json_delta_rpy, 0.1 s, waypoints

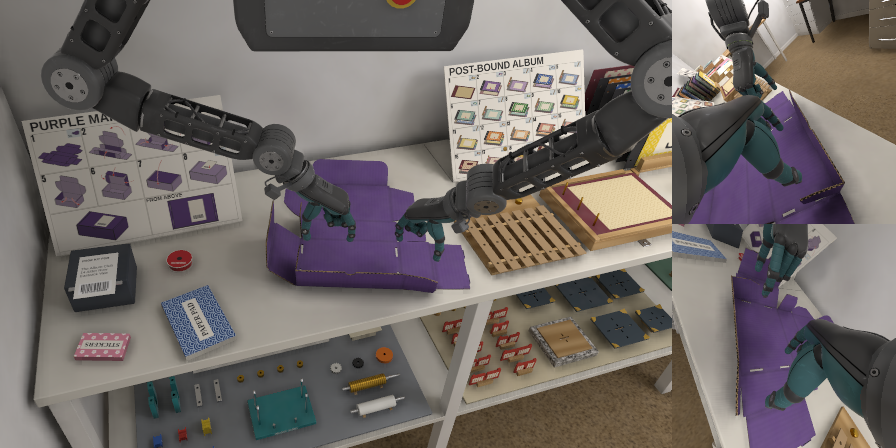R -15 -165 95, 1 1 -100, 66 75 1, 51, tips 15 2 125, 15 92 125, 6 44 74, -10 40 66. L -13 23 127, -1 0 -100, 8 100 0, 49, tips 15 -3 125, 15 -90 125, 7 -43 74, -10 -40 66. Base. Camera -860 83 908, 75 -6 -66, -6 -100 3

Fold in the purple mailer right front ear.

{"right": {"position": {"x": -20.6, "y": -4.3, "z": 0.3}, "rotation": {"roll": -0.1, "pitch": 0.4, "yaw": -6.6}, "grip": 0.54, "thumb": {"thumb_x": 0.4, "thumb_y": -0.5, "thumb_z": 0.4}, "index": {"index_x": 0.0, "index_y": -0.1, "index_z": 0.7}, "middle": {"middle_x": 0.0, "middle_y": 0.0, "middle_z": 0.5}, "ring": {"ring_x": 0.0, "ring_y": 0.0, "ring_z": 0.1}}, "left": {"position": {"x": -5.3, "y": -7.5, "z": -31.1}, "rotation": {"roll": -0.3, "pitch": 0.0, "yaw": 0.5}, "grip": 0.50, "thumb": {"thumb_x": 0.1, "thumb_y": 0.0, "thumb_z": 0.1}, "index": {"index_x": 0.0, "index_y": -0.2, "index_z": 0.0}, "middle": {"middle_x": 0.0, "middle_y": 0.0, "middle_z": 0.1}, "ring": {"ring_x": 0.0, "ring_y": -0.8, "ring_z": -0.4}}, "base": {"forward": -0.1, "left": 0.0, "turn_left": 0.0}}
